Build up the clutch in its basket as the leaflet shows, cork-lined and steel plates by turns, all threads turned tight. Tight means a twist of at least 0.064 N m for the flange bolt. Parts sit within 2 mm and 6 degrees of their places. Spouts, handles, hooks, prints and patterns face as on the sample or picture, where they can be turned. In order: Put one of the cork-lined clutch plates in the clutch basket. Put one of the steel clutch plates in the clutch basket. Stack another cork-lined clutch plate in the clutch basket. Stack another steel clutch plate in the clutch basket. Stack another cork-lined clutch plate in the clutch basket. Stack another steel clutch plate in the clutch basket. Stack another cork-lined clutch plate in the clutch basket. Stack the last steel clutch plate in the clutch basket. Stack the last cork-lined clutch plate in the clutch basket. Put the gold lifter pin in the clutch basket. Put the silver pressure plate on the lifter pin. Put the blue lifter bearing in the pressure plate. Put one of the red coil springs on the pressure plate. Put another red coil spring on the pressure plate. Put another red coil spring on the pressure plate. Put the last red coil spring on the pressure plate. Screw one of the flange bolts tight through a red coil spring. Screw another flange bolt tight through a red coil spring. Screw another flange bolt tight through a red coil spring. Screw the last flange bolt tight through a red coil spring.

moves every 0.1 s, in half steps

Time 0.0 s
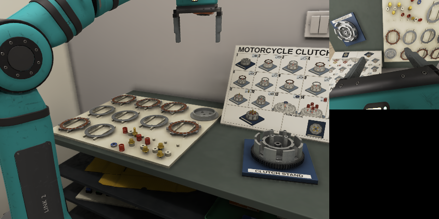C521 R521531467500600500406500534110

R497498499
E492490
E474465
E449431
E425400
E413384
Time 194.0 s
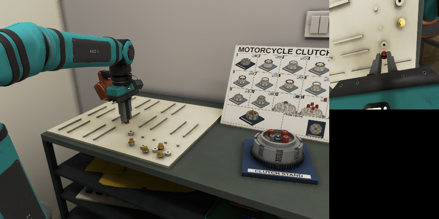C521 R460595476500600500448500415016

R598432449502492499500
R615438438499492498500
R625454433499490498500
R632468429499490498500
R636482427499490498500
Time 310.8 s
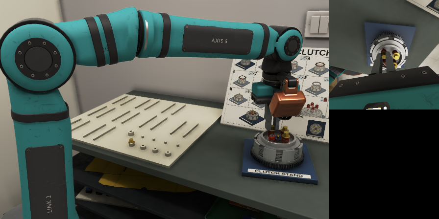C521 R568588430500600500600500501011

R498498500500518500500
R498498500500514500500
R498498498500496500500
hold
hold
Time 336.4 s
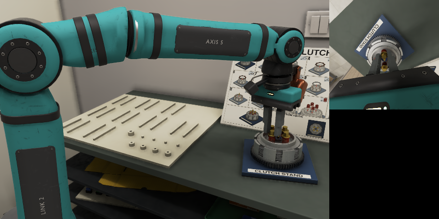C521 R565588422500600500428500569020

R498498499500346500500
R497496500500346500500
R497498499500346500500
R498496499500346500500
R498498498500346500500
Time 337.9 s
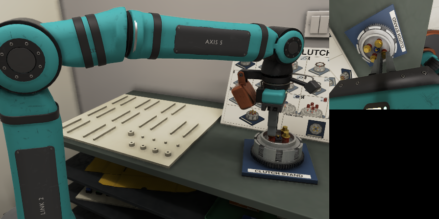C521 R565588422500600500454500411011

hold
R499496498500502500500
R499496498500532500500
R499496498500576500500
R499498498500618500500
R499498498500640500500
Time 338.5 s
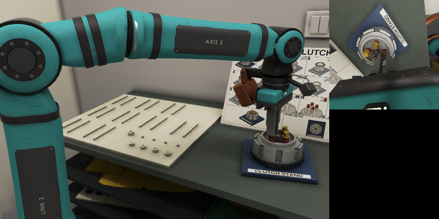C521 R565588422500600500425500434011

R497498497500650500500
R497498498500654500500
R496498498500654500500
R497498497500656500500
R496498498500656500500
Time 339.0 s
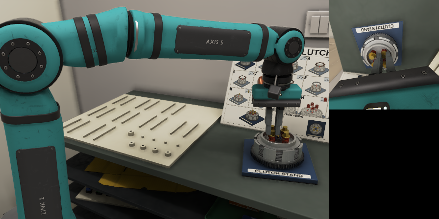C521 R566588422500600500404500527011

R495498497500656500500
R497498497500654500500
R496498498500654500500
R496498499500654500500
R495498497500656500500
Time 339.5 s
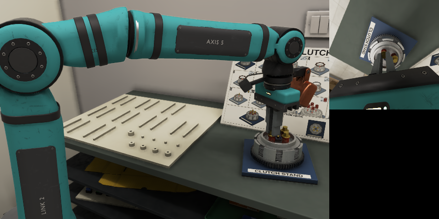C521 R566588422500600500472500596011

R494498498500656500500
R494498499500656500500
R494498498500654500500
R496498499500654500500
R496498500500654500500
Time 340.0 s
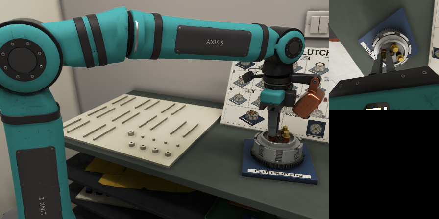C521 R566588422500600500566500575011

R494498499500656500500
R496498499500656500500
R496498500500656500500
R496498501500654500500
R496498499500654500500
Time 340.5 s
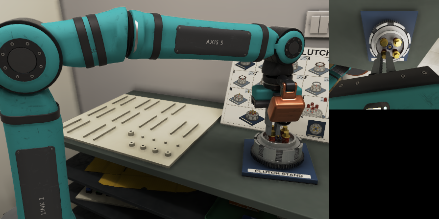C521 R565588422500600500599500484011

R496498500502654500500
R496498501502654499500
R497498499502624499500
R497498500500578500500
R497498500500538500500
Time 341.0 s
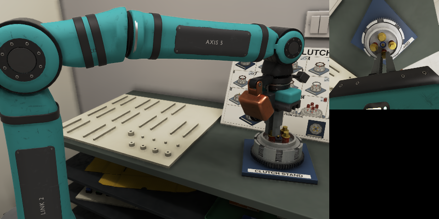C521 R565588422500600500556500417011

hold
hold
hold
R497498501500500500510
R498498499500500500509
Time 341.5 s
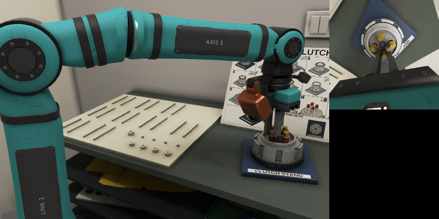C521 R565588422500600500553500415021

R498498499500498500500
R498496499500468500500
R497496498500424500500
R497496498500384500500
R497498497500360500500
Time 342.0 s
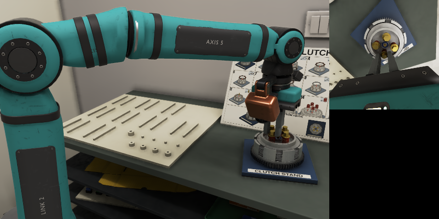C521 R565588422500600500580500440020

R497498500501350499500
R497498499502346499500
R497496499500346500500
R498496498500346500500
R498496500500346500500
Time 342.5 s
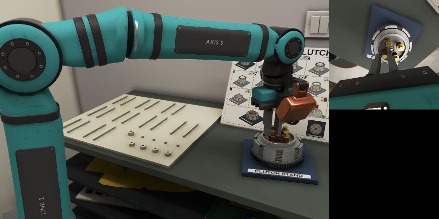C521 R565588422500600500594500535020

R498498499500346500500
R498498499501346498500
R497498498501346498500
R496498498502346499500
R497496499500346500500
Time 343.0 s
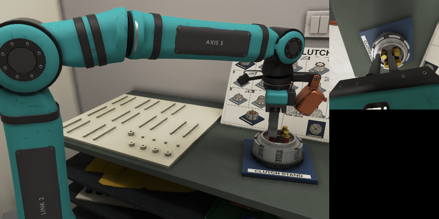C521 R565588422500600500520500598020

R497496499500346500500
R498496500500346500500
R498498498500346500500
R498498499501346498500
R498498499501346498500
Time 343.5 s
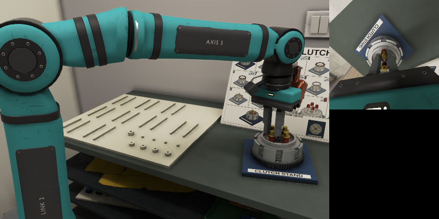C521 R565588422500600500428500569020

R497498497500346500500
R496496498500346500500
R497498499500346500500
R498496499500346500500
R498498498500346500500
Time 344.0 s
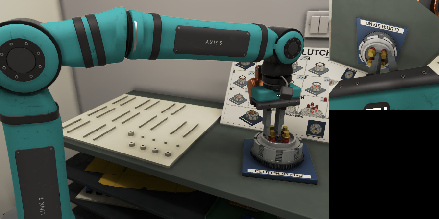C521 R565588422500600500403500476020

R498496498500346500500
R498498499500348500500
R498496499500378500500
R497498500500422500500
hold
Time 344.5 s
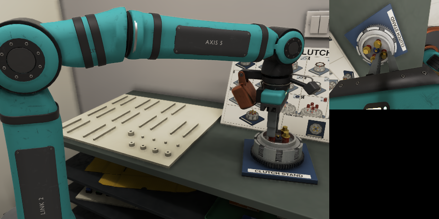C521 R565588422500600500451500413020

R497498499
hold
R499496498500498500480
hold
hold
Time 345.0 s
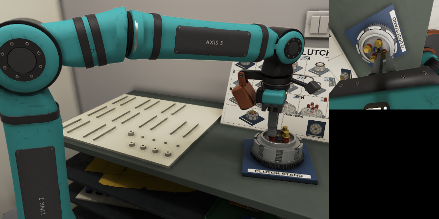C521 R565588422500600500454500411011

hold
R497496499500502500500
R497496499500532500500
R497496499500572500500
R497496499500610500500
R499498498500632500500
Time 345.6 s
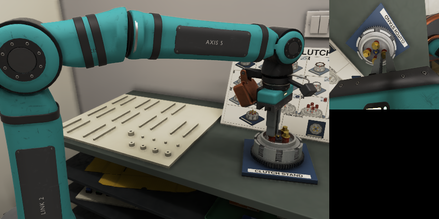C521 R565588422500600500426500433011

R497498497500640500500
R497498498500642500500
R496498498500624500500
R497498497500596500500
R496498498500572500500
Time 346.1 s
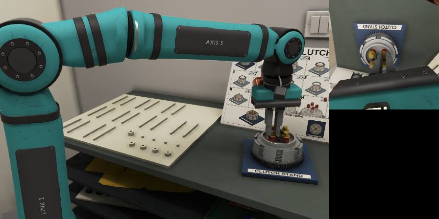C521 R566588422500600500400500508011

R496498498500556500500
R496498496500552500500
R495498497500550500500
R495498497500568500500
R497498497500594500500
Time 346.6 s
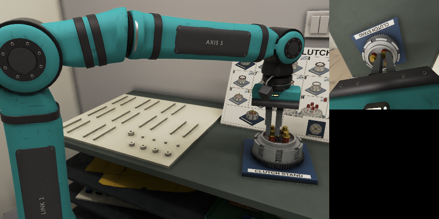C521 R566588422500600500410500544011

R497498497500620500500
R496498498500636500500
R496498498500642500500
R496498499500644500500
R495498497500644500500
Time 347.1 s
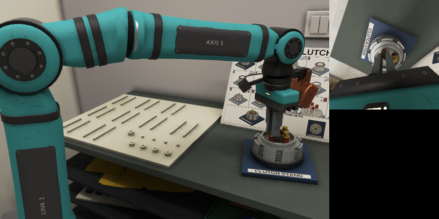C521 R566588422500600500477500597011

R494498498500644500500
R494498499500644500500
R496498498500644500500
R496498499500644500500
R496498500500644500500
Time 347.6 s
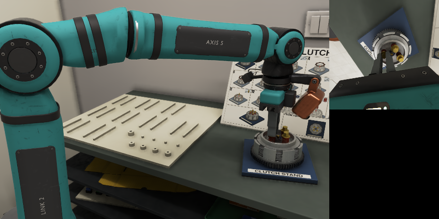C521 R566588422500600500565500576011

R494498499500634500500
R496498499501620501500
R496498499502596501500
R496498500502574501500
R496498501500556500500
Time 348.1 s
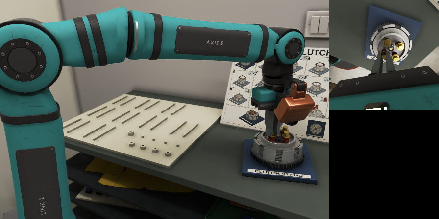C521 R566588422500600500599500516011

R496498501500548500500
R496498499500538500500
R496498500502530500500
R496498500502520500500
R496498500502516500500
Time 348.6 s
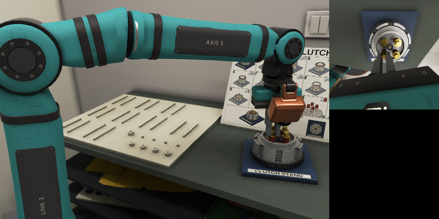C521 R565588422500600500600500495011

R498498498500496500500
hold
hold
hold
hold
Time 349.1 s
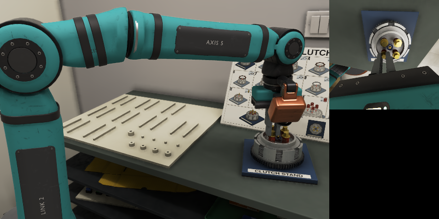C521 R565588422500600500600500496011

R498498498500500500510
R498498500500500500509
hold
hold
R496492498
R496480498
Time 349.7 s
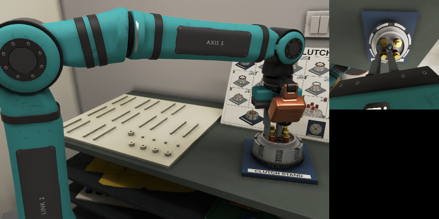C521 R566588422500600500600500496020

R496460498500500500540
R498430498500500500540
R498406500500500500540
R498394500500500498540
R498400500500500498540
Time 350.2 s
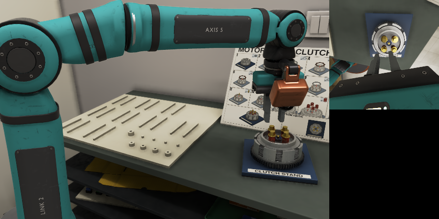C521 R565576422500600500600500496037

R498422498500500500540
R498446498500500500522
R498468498
hold
hold
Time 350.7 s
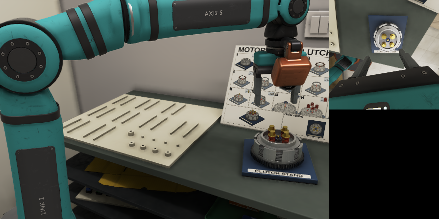C521 R566566422500600500600500496080

hold
hold
hold
hold
hold
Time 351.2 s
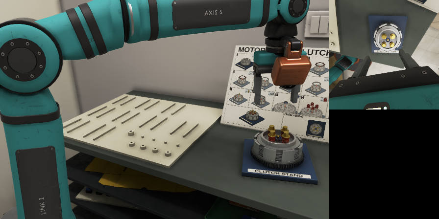C521 R566566422500600500600500496080

hold
hold
hold
hold
hold
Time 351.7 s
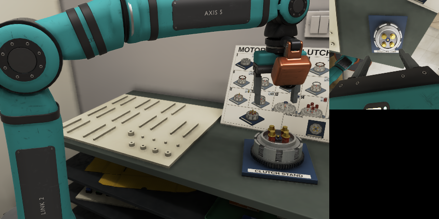C521 R566566422500600500600500496080

done
